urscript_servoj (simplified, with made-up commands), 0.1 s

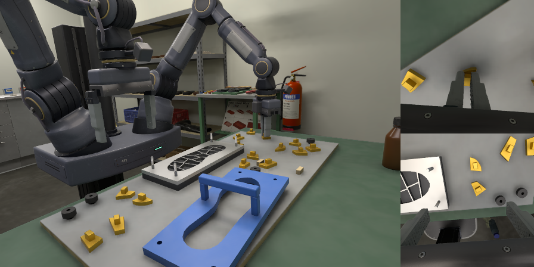R joints -7 14 4 109 -23 63 23, 400 -195 155, 0 0 -100, 0 -100 0, 110. L joints 1 33 -15 99 -16 46 51, 468 310 33, 0 0 -100, 81 -59 0, 9. Torso joints 431. Base. Camera 831 -477 266, -62 74 -25, 77 63 -6
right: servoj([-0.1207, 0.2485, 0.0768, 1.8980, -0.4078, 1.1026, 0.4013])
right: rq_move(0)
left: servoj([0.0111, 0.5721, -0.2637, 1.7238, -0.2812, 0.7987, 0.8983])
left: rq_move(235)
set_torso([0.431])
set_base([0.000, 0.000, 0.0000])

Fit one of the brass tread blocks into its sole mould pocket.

right: servoj([-0.1153, 0.2589, 0.0742, 1.8940, -0.4101, 1.0953, 0.3926])
right: rq_move(77)
left: servoj([0.0026, 0.5567, -0.2640, 1.7230, -0.2815, 0.8162, 0.9006])
left: rq_move(255)
set_base([0.000, 0.000, 0.0001])
